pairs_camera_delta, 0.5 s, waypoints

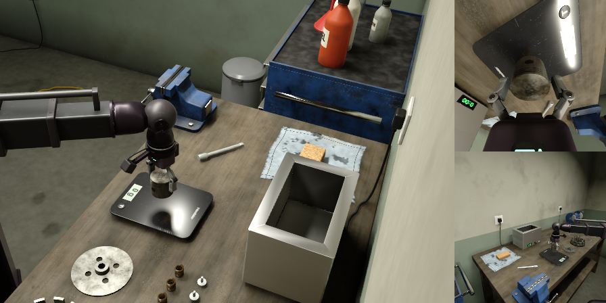R -158 73 1215, -6 77 63, -72 -47 51, 66. Camera 1807, 6 -77 -63

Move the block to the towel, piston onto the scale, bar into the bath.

position x=-2 y=+34 z=+28 rotation rx=+0.2 ry=-0.4 rz=+0.1 grip=-21
